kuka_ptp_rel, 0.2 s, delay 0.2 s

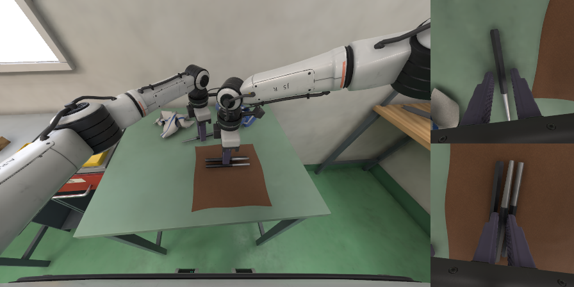R joints 108 12 -120 89 -70 65 155, 464 -39 881, 0 0 -100, -100 -6 0, 14. L joints 81 4 -80 47 76 -89 -28, 601 59 865, 3 1 -100, -94 -35 -3, 28. Torso joints 348. Base. Head 0 48. Camera 149 0 1315, 67 0 -74, 0 -100 0

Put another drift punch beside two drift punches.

R: GRIP(28.6)
L: GRIP(0.0)
